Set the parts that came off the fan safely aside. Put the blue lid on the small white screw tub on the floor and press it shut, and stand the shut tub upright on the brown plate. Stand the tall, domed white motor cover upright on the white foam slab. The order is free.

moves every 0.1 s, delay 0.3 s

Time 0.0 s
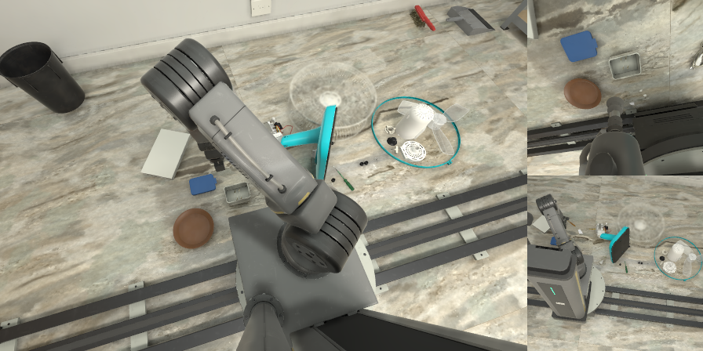C566 R460699345500600500596500527040e471569314

hold
R500495500
R500486500
R500477500
R500471500
R500471500
R500474500
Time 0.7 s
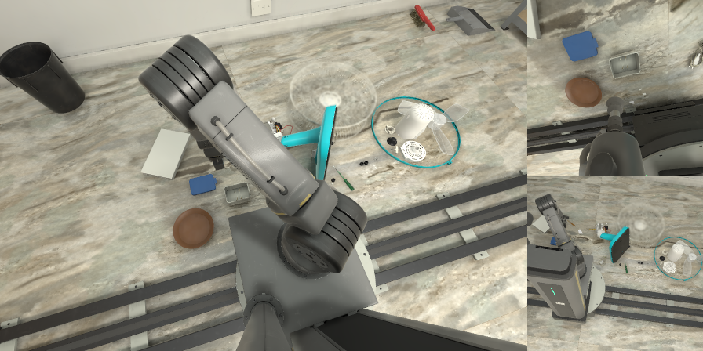C566 R460695345500600500596500527040e472567312

R500482500
hold
hold
hold
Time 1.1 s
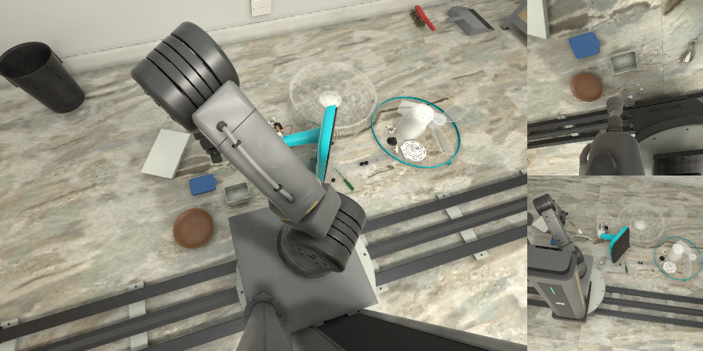C566 R460683345500600500596500527040e475558305

hold
B500497499
B500491495
B500482490
B500472485
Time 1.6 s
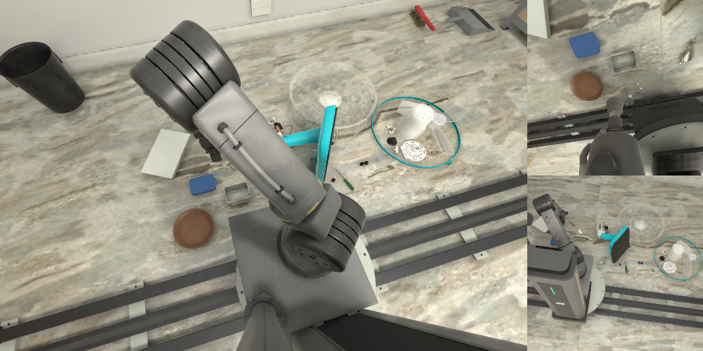C566 R460682345500600500596500527040e476557304

B501463480
B502456476
B502450473
B504444470
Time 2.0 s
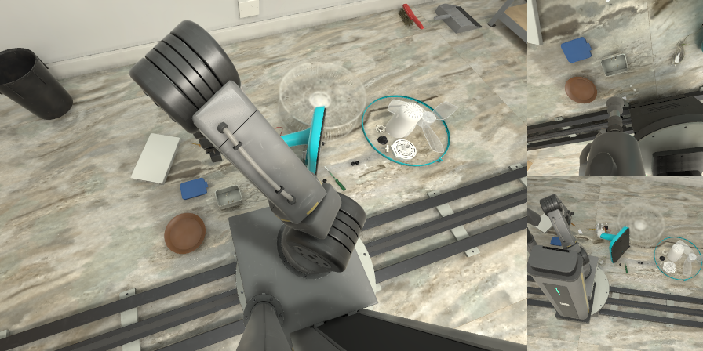C566 R460682345500600500596500527040e476557304

B506439467
B507436465
B510435464
B512435464
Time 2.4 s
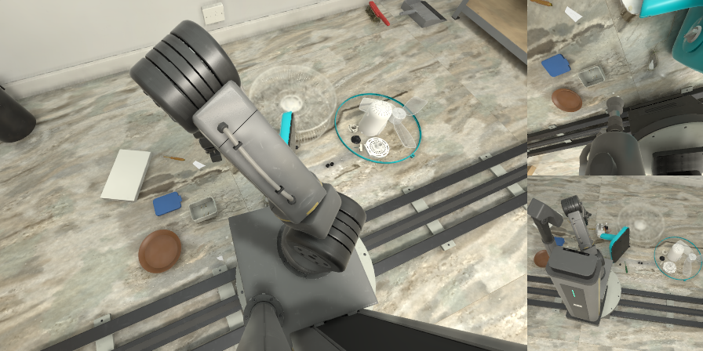C566 R460682345500600500596500527040e472557302

B513435465
B514438466
B515442468
B516447470
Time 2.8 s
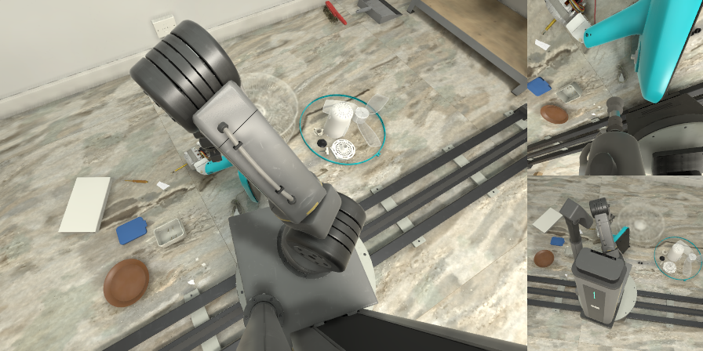C566 R460682345500600500596500527040e472557302

B515453473
B513460476
B512467481
B510475485
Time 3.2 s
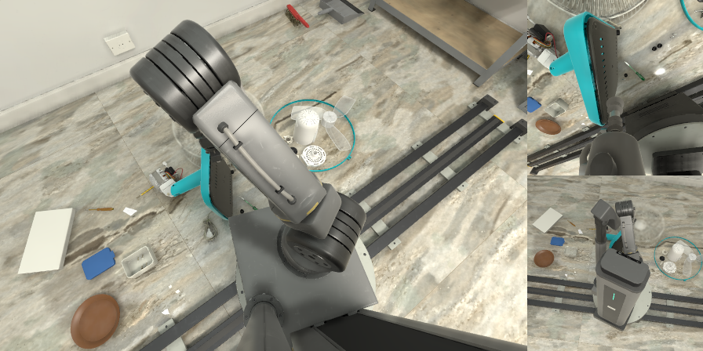C566 R460682345500600500596500527040e476557304

B507483490
B503492495
hold
hold
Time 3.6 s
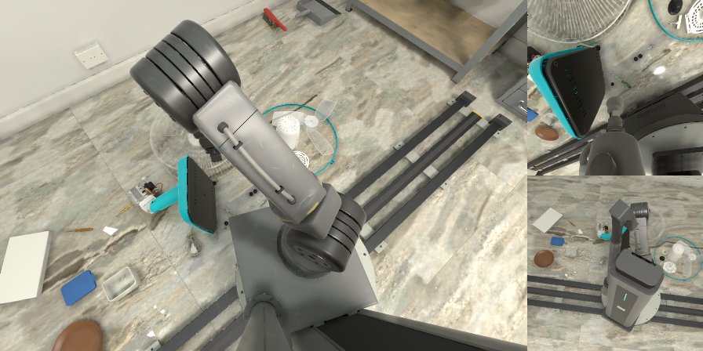C566 R460682345500600500596500527040e476557304

hold
hold
R501500502
R509500510
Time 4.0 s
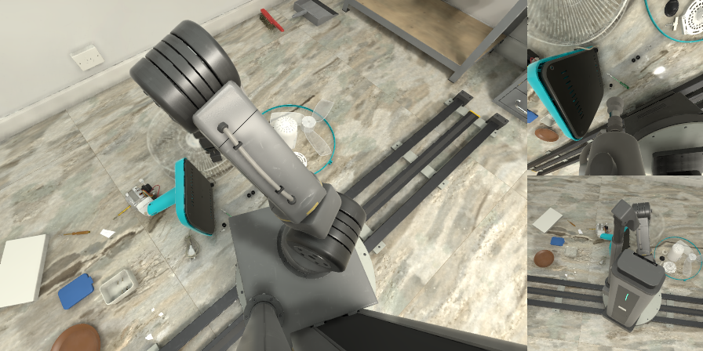C566 R460682345500600500596500527040e476557304

R518500519
R526502527
R531504533
R533507536
R533509536
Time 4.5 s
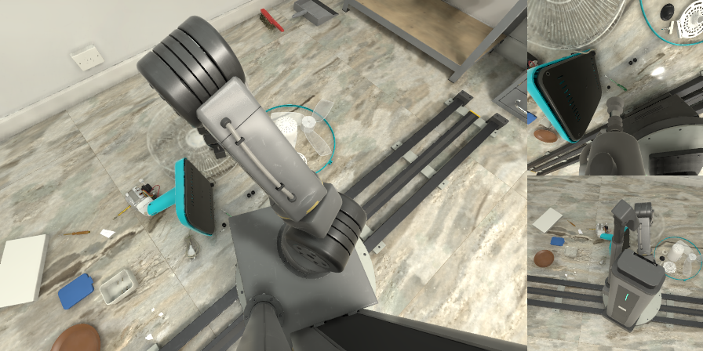C566 R464682350500600500596500527040e478557307

R533512535
R533514535
R532515534
R532515534
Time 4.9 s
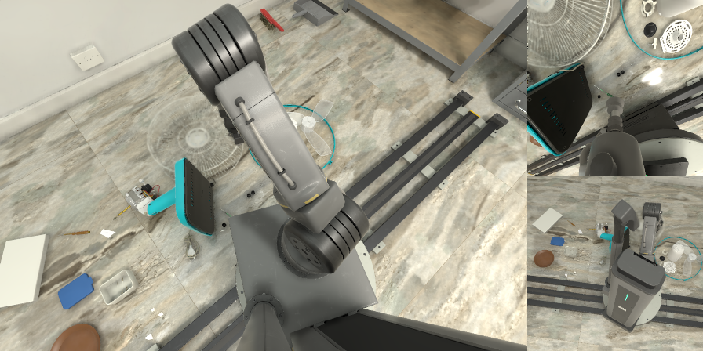C566 R478685365500600500596500527040e485561320

R532515535
R532515535e515523522
R532514534
R532514534
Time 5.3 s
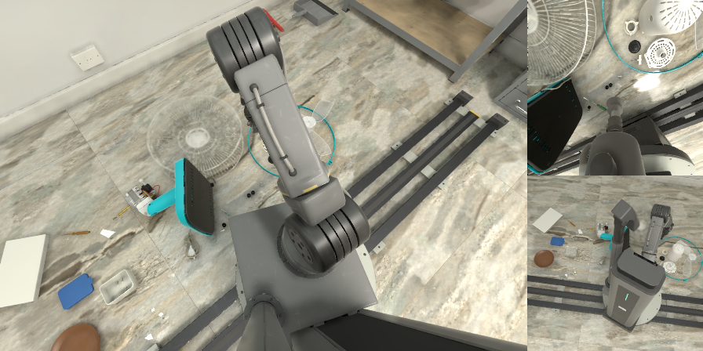C566 R495692383500600500596500527040e495572335

R532515535
R532516534
R530522531
R525528527
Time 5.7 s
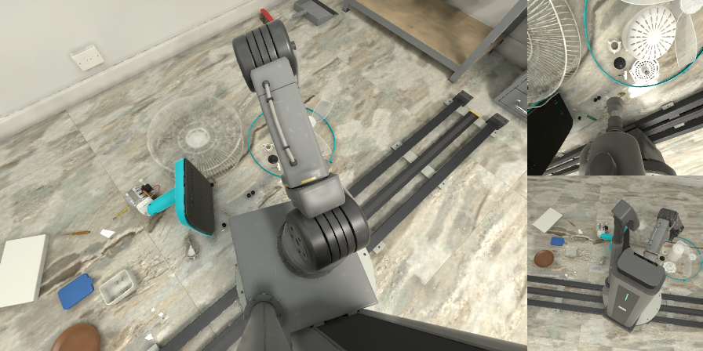C566 R507698396500600500596500527040e500580342

R516530518
R508528509
R503519503
R501509500
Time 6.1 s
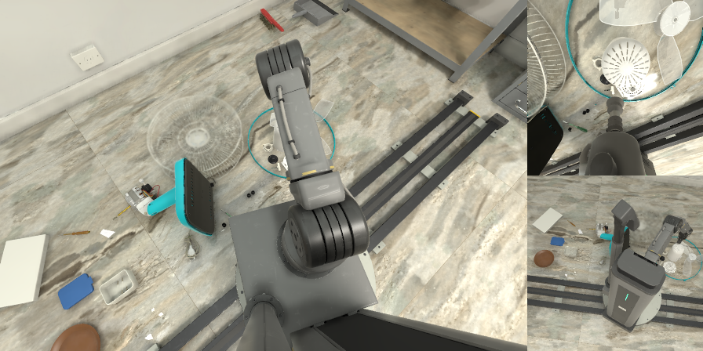C566 R520708410500600499596500527040e510596350

R499503500
hold
hold
hold
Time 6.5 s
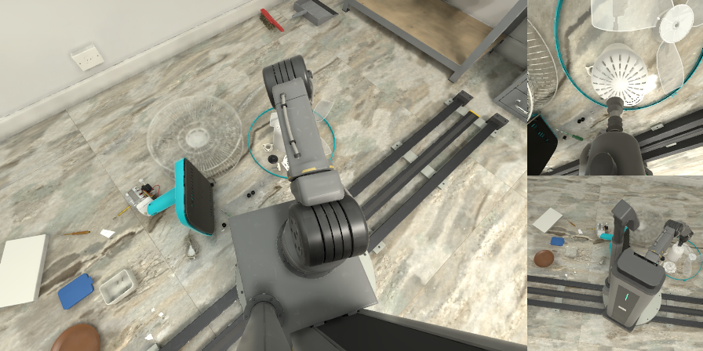C566 R522716413500600500596500527040e512605352

hold
R504510505500500500460
R507520509
R505519506
R502513503
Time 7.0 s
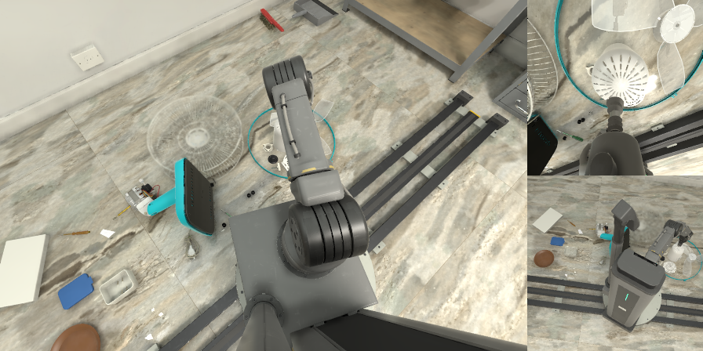C566 R523718414500600500596500527040e513607353

R501509501
R500506500
hold
R500501500
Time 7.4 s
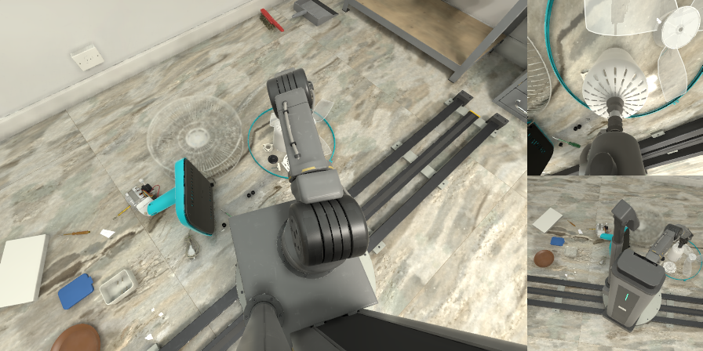C566 R524725415500600500596500527000e515614353

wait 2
R500495500
R500487500
R500475500
R500465500
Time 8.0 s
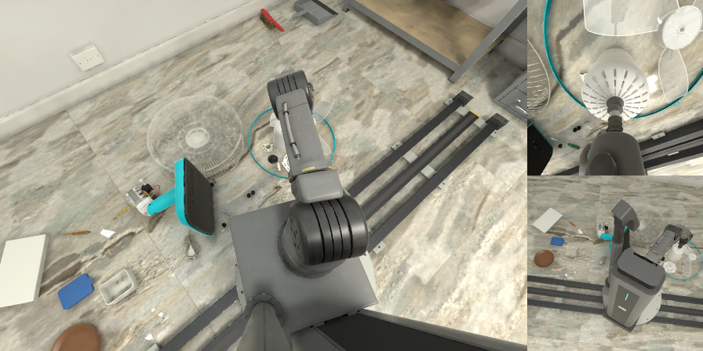C566 R524725415500600500596500527000e515615353

R500457498
R501453496e492459492
R501450494
R502450492
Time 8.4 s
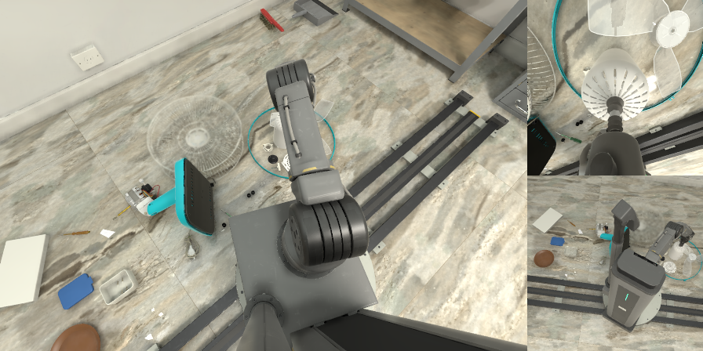C566 R524715415500600500596500527000e514605353

R503451490
R503452488
R503452485
R504453483
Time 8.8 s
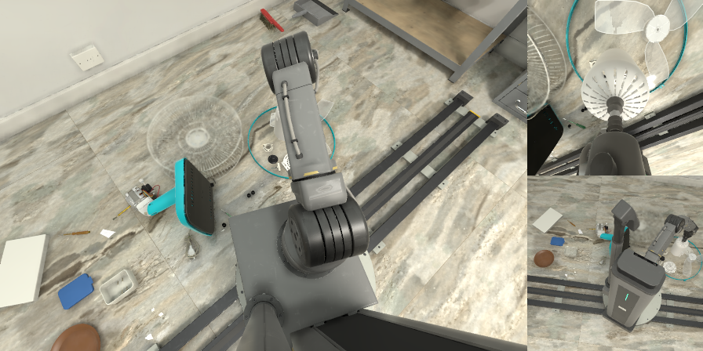C566 R525691412500600501596500527000e511582346

R504454482
R504454481
R504454480
R504455481
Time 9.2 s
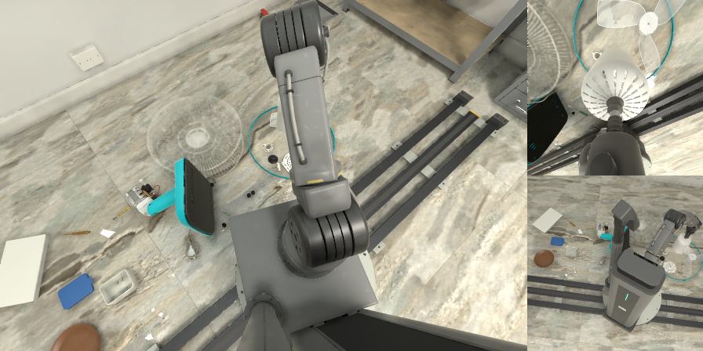C566 R526672406500600501596500527000e512568339

R504461483e499476474
R504468486
R502481492
hold
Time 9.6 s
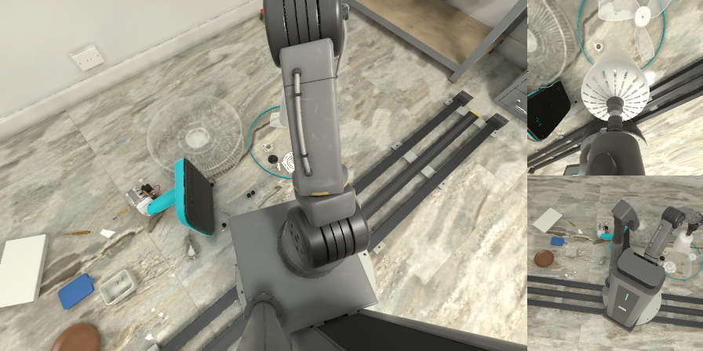C566 R528649396500600501596500527000e512550324

hold
B500501500
B499503500
B497506501
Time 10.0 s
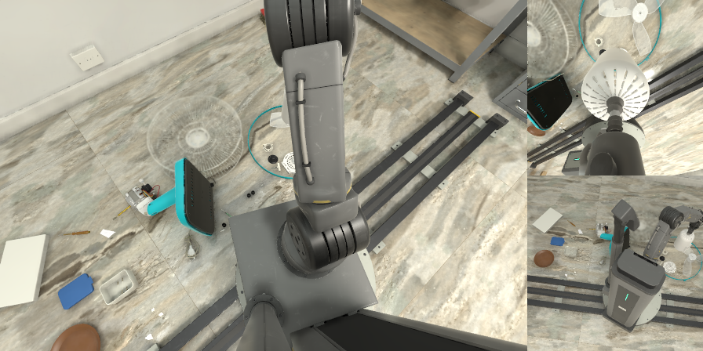C566 R529643393500600500596500527000e513548320

B495511502
B493516502
B492521503
B490525503
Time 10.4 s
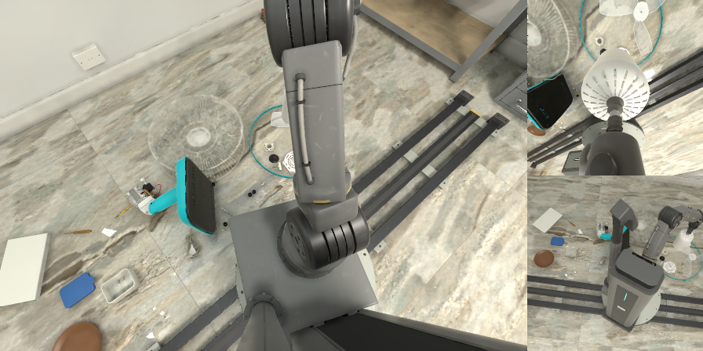C566 R529643393500600500596500527000e513548321

B487529504
B486533505
B485537505
B484541505
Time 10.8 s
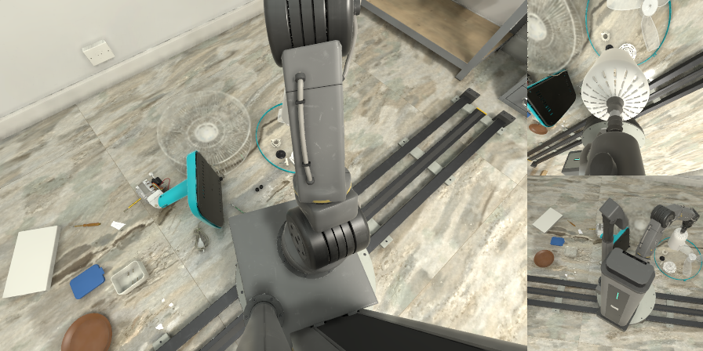C566 R529643393500600500596500527000e512548321

B482545506
B480548507
B480551507
B480555507
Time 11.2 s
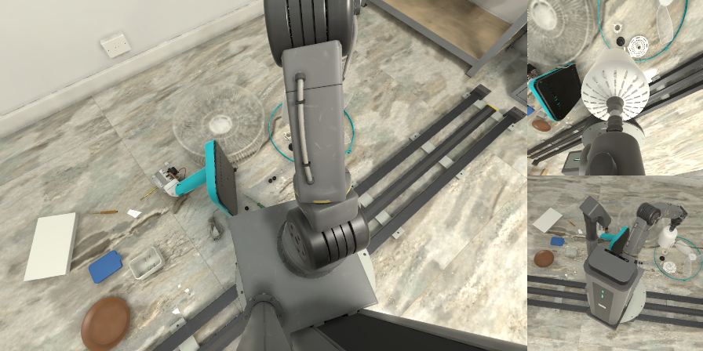C566 R529643393500600500596500527000e515548322

B479557507
B477560508
B477562508
B477564508
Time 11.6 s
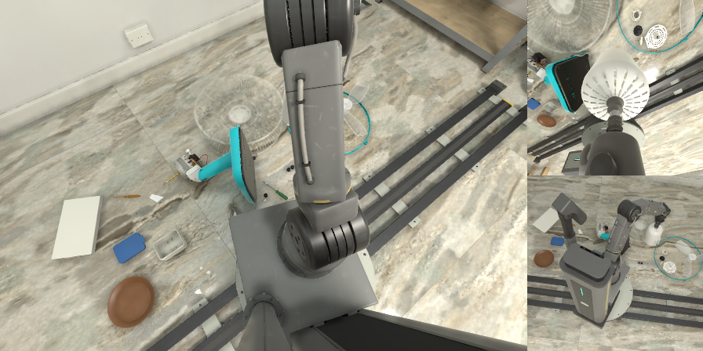C566 R529643393500600500596500527000e516548323

B477565509
B478567509
B478568509
B477569509
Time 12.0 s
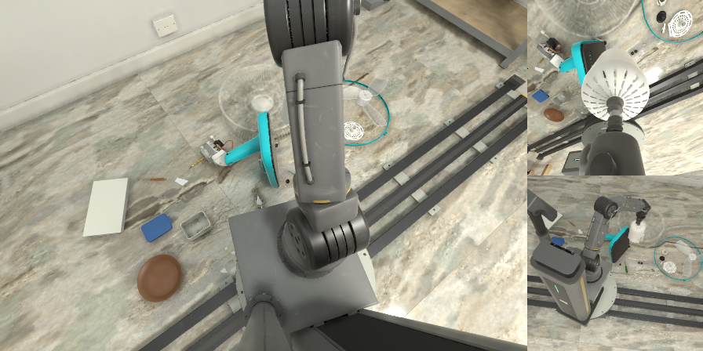C566 R529643393500600500596500527000e516548323

B477569509
B478569509
B480568509
B480568509
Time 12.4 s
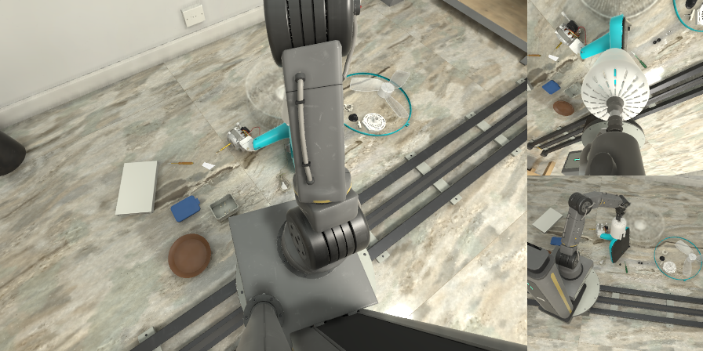C566 R529643393500600500596500527000e516548323

B481567509
B482566508
B482564508
B483562508
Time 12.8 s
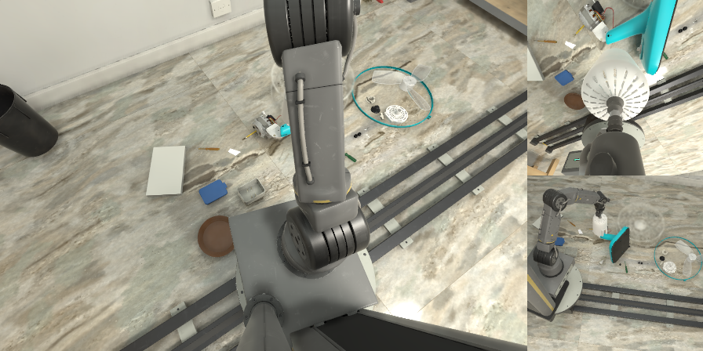C566 R529643393500600500596500527000e516548323

B485559508
B486556507
B487554507
B488551506
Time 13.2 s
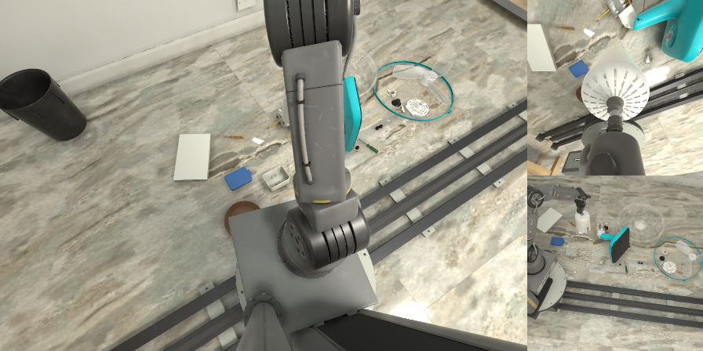C566 R529643393500600500596500527000e516548322

B488547506
B490543506
B492540505
B492536504
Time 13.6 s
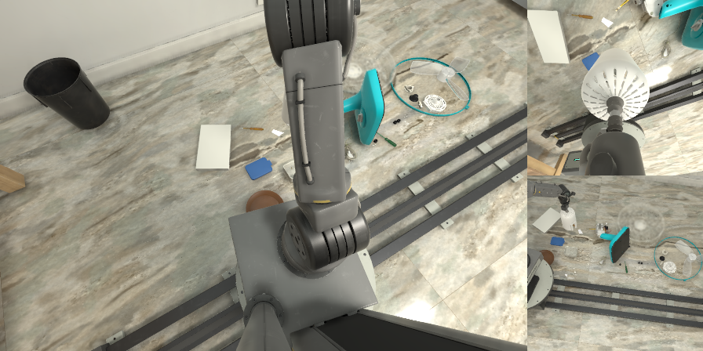C566 R529643393500600500596500527000e515548322

B493531504
B494526504
B495522503
B497518502
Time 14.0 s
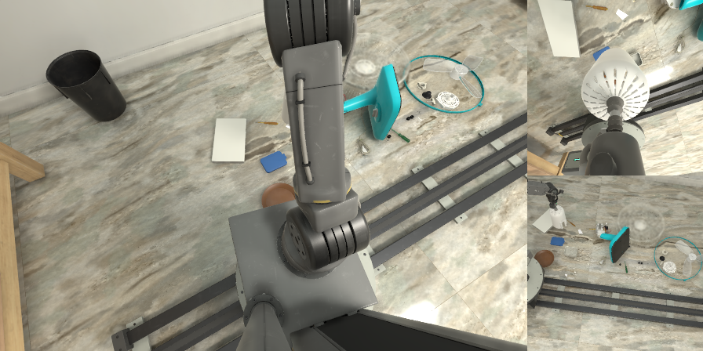C566 R529643393500600500596500527000e514548322

B498513501
B498507501
hold
hold
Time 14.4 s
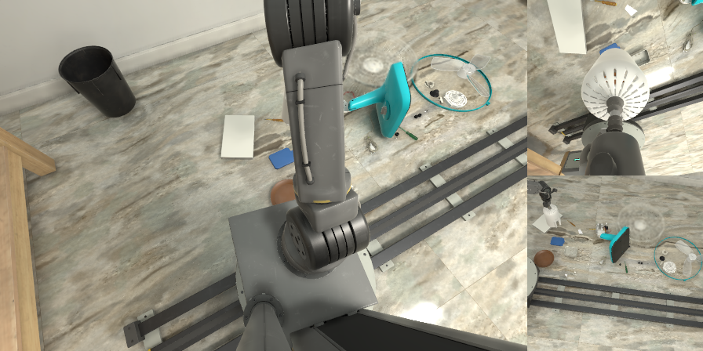C566 R529643393500600500596500527000e513548321

hold
hold
R490509503
R479519506
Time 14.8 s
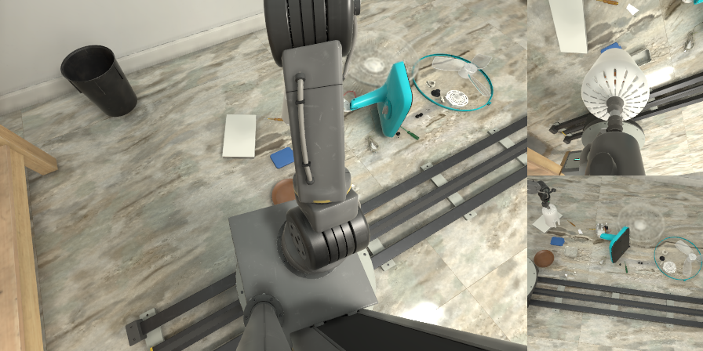C566 R529643393500600500596500527000e513548321

R471527509
R466531511
R463534511
R463534511
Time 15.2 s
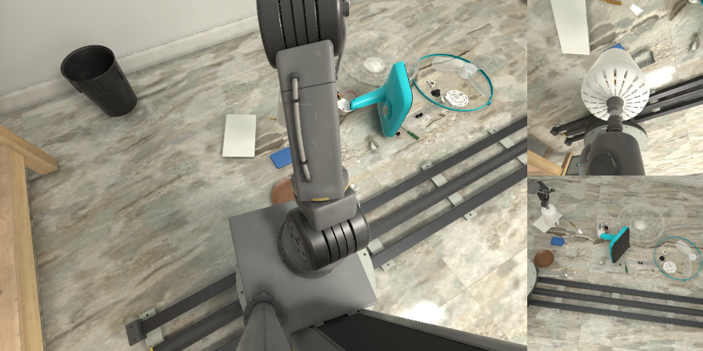C566 R523649395500600500596500527000e510550323

R462534511
R463533511
R463533511
R463534511
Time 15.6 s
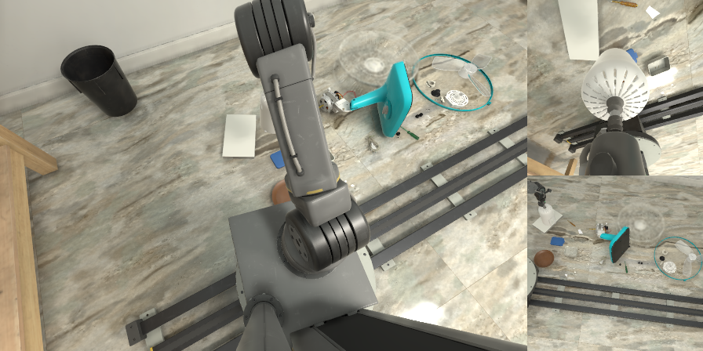C566 R507664400500600500596500527000e503560330

R463534511
R463534511
R463534511
R465535511
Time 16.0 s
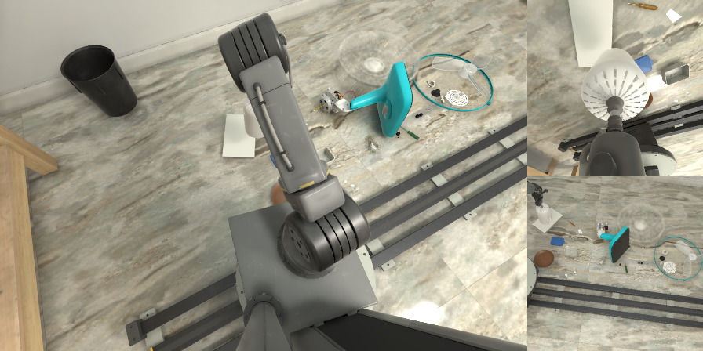C566 R490679405500600500596500527000e495573336

R470539510
R476542508
R485538505
R494530502
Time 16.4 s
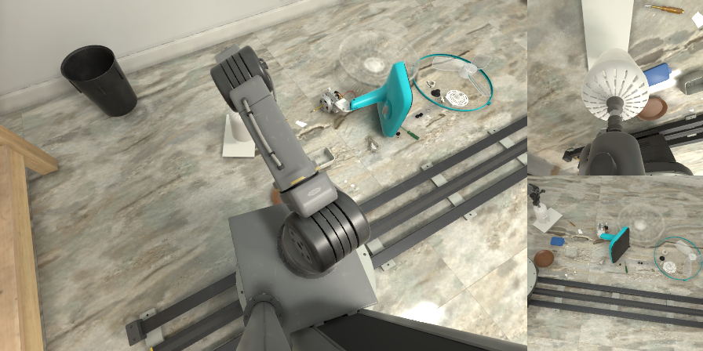C566 R474695410500600500596500527000e488591341

R498518501
R499509501
hold
R501500500
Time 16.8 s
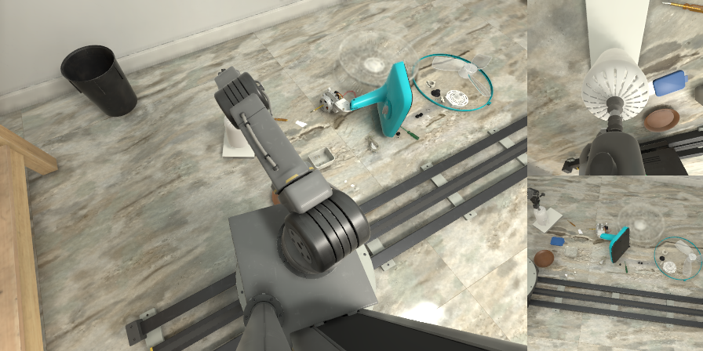C566 R468711412500600500596500527000e486609343

hold
hold
R500501506
R499504510
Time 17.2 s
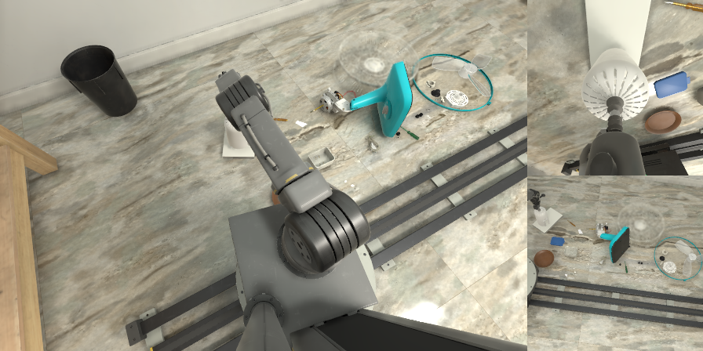C566 R468712412500600500596500527000e487612343

R500512509
R500518506
R500516503
R500509501
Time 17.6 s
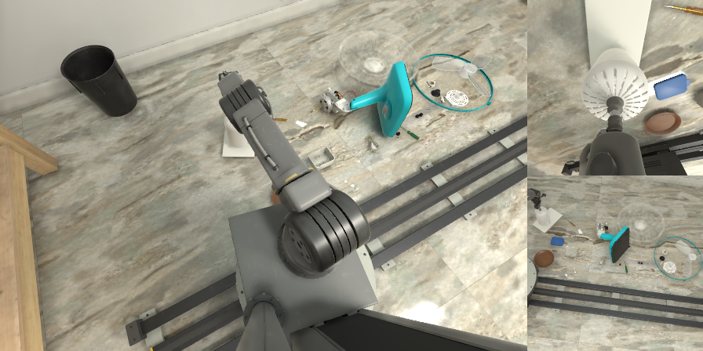C566 R468715415500600500596500527000e489618344

R500504500
R500503500
hold
hold
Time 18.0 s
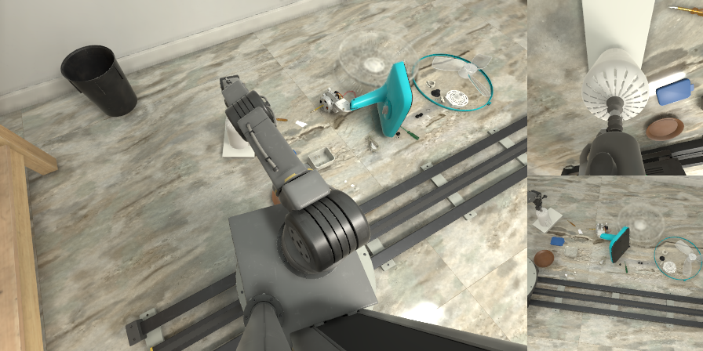C566 R468719416500600500596500527000e490624345

R500503500500500500530
hold
hold
hold
hold
